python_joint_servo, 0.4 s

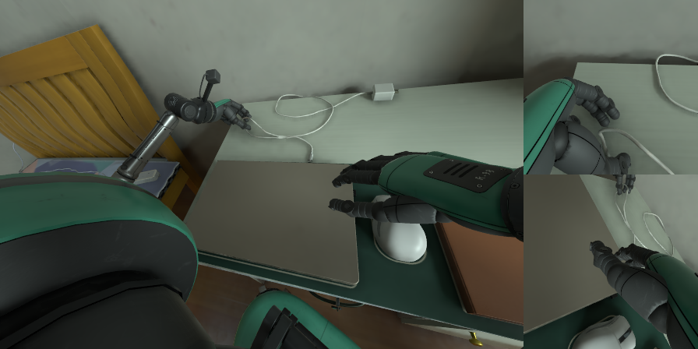R joints 65 25 -43 141 58 -96 21, 370 28 841, 2 8 -100, 45 89 8, 24, tips 69 87 86, 31 122 114, 6 131 120, -20 123 116, -44 104 100. L joints -9 57 38 116 57 -58 62, 540 462 774, 40 -42 -81, -72 -69 1, 40, tips 15 -19 124, 24 -75 125, 7 -74 125, -10 -40 66, -22 -40 60. Torso joints 91. Base. Head 39 35. Camera 216 56 1105, 39 52 -76, 59 -77 -22
right.servo_j([1.130, 0.442, -0.745, 2.462, 1.014, -1.675, 0.374])
right.gripper.move(0.024)
right.move_thumb(0.069, 0.087, 0.086)
right.move_index(0.031, 0.122, 0.114)
right.move_middle(0.006, 0.131, 0.120)
right.move_ring(-0.020, 0.123, 0.116)
right.move_little(-0.044, 0.104, 0.100)
left.servo_j([-0.156, 0.998, 0.671, 2.029, 0.991, -1.005, 1.081])
left.gripper.move(0.040)
left.move_thumb(0.015, -0.019, 0.124)
left.move_index(0.024, -0.075, 0.125)
left.move_middle(0.007, -0.074, 0.125)
left.move_ring(-0.010, -0.040, 0.066)
left.move_little(-0.022, -0.040, 0.060)
torso.move(0.091)
base.move(0.000, 0.000, 0.000)
head.move(0.684, 0.618)

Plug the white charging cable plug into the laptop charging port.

right.move_index(0.030, 0.122, 0.115)
right.move_middle(0.005, 0.131, 0.120)
right.move_little(-0.045, 0.104, 0.100)
left.servo_j([-0.133, 1.028, 0.714, 2.042, 1.027, -1.068, 1.092])
left.move_middle(0.007, -0.075, 0.124)
